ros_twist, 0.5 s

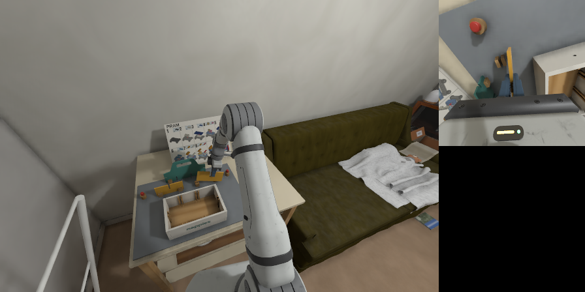R 619 59 94, -6 20 -98, -100 3 7, 5. Base. Camera 9 134 782, 77 -14 -62, -18 -98 0

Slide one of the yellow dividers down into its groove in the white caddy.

twist: {linear: {x: -0.083, y: 0.040, z: 0.177}, angular: {x: -0.11, y: 0.05, z: -0.71}}
gripper: {position: 0.000}
cmd_vel: {linear: {x: 0.000, y: 0.000}, angular: {z: 0.000}}
